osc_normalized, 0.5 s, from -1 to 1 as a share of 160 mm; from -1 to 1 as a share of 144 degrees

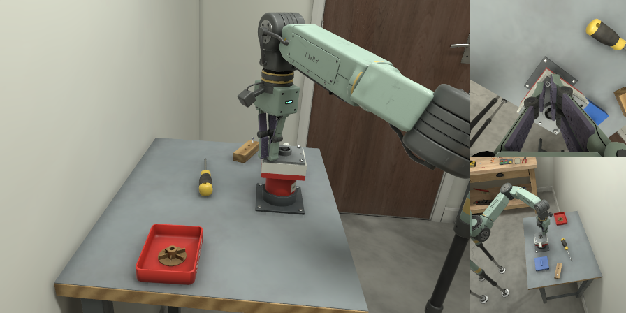R 662 -97 139, 0 1 -100, 44 -90 0, 7. Base. Camera 820 630 473, -10 -90 -43, -100 9 4

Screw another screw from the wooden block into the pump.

[0.011, 0.041, -0.001, 0.000, 0.000, -0.446, 0.91, 0.000, 0.000, 0.000]
